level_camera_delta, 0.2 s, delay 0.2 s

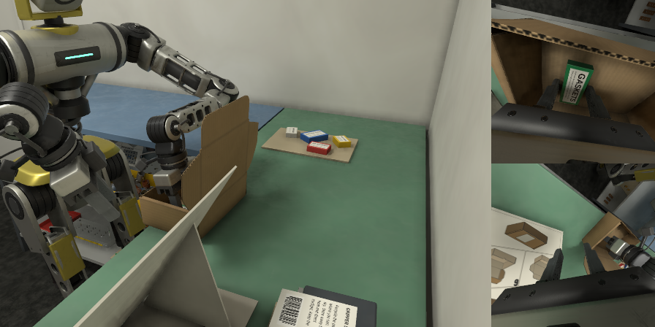R -232 337 533, 32 89 32, -39 -18 90, 40. L -134 490 744, 22 97 -11, 46 0 89, 50. Base. Camera 511, 0 44 90, 100 0 0

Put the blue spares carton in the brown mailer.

R500500500 L497456505500500500500 B500500500
